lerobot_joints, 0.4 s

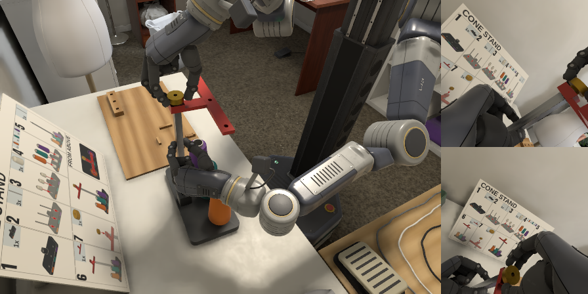R joints -38 86 11 35 -43 -96 46, 642 66 354, 1 0 -100, 91 -42 1, 26, tips 15 24 124, 25 63 126, 6 66 125, -9 40 60, -21 40 54. L joints 27 55 -55 39 137 -64 -9, 642 69 230, -26 -97 0, -97 26 0, 1, tips 16 -36 125, 16 -58 125, 7 -45 63, -10 -43 56, -22 -42 51. Torso joints 608. Base. Camera 843 442 663, -44 -53 -72, -79 61 3
{"right_j1.pos": -37.8, "right_j2.pos": 86.3, "right_j3.pos": 10.7, "right_j4.pos": 35.4, "right_j5.pos": -42.5, "right_j6.pos": -96.4, "right_j7.pos": 45.6, "right_grip.pos": 27, "right_thumb_x.pos": 14.6, "right_thumb_y.pos": 24.0, "right_thumb_z.pos": 124.5, "right_index_x.pos": 24.7, "right_index_y.pos": 63.5, "right_index_z.pos": 126.2, "right_middle_x.pos": 6.4, "right_middle_y.pos": 65.8, "right_middle_z.pos": 125.4, "right_ring_x.pos": -9.5, "right_ring_y.pos": 39.7, "right_ring_z.pos": 60.4, "right_little_x.pos": -21.3, "right_little_y.pos": 39.7, "right_little_z.pos": 54.2, "left_j1.pos": 27.0, "left_j2.pos": 55.2, "left_j3.pos": -55.2, "left_j4.pos": 39.1, "left_j5.pos": 137.0, "left_j6.pos": -63.6, "left_j7.pos": -9.3, "left_grip.pos": 1, "left_thumb_x.pos": 15.8, "left_thumb_y.pos": -35.7, "left_thumb_z.pos": 124.6, "left_index_x.pos": 15.9, "left_index_y.pos": -58.1, "left_index_z.pos": 124.8, "left_middle_x.pos": 6.6, "left_middle_y.pos": -45.2, "left_middle_z.pos": 63.0, "left_ring_x.pos": -9.9, "left_ring_y.pos": -42.8, "left_ring_z.pos": 55.8, "left_little_x.pos": -21.8, "left_little_y.pos": -41.9, "left_little_z.pos": 50.8, "t1.pos": 608.3, "forward.pos": 0.0, "left.pos": 0.0, "turn_left.pos": 0.0}

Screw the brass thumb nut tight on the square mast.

{"right_j1.pos": -33.6, "right_j2.pos": 81.0, "right_j3.pos": 19.0, "right_j4.pos": 50.1, "right_j5.pos": -20.1, "right_j6.pos": -91.4, "right_j7.pos": -5.0, "right_grip.pos": 38, "right_thumb_x.pos": 14.4, "right_thumb_y.pos": 21.1, "right_thumb_z.pos": 124.4, "right_index_x.pos": 23.5, "right_index_y.pos": 72.3, "right_index_z.pos": 126.1, "right_middle_x.pos": 6.3, "right_middle_y.pos": 72.5, "right_middle_z.pos": 125.5, "right_ring_x.pos": -9.5, "right_ring_y.pos": 39.7, "right_ring_z.pos": 62.6, "right_little_x.pos": -20.3, "right_little_y.pos": 38.7, "right_little_z.pos": 56.5, "left_j1.pos": 26.8, "left_j2.pos": 55.1, "left_j3.pos": -55.1, "left_j4.pos": 38.5, "left_j5.pos": 136.8, "left_j6.pos": -63.6, "left_j7.pos": -9.6, "left_grip.pos": 0, "left_thumb_x.pos": 14.7, "left_thumb_y.pos": -65.7, "left_thumb_z.pos": 111.3, "left_index_x.pos": 21.9, "left_index_y.pos": -28.3, "left_index_z.pos": 109.0, "left_middle_x.pos": 6.5, "left_middle_y.pos": -44.7, "left_middle_z.pos": 63.2, "left_ring_x.pos": -10.2, "left_ring_y.pos": -42.2, "left_ring_z.pos": 56.1, "left_little_x.pos": -21.4, "left_little_y.pos": -41.9, "left_little_z.pos": 50.7, "t1.pos": 607.9, "forward.pos": -0.1, "left.pos": -0.1, "turn_left.pos": 0.0}
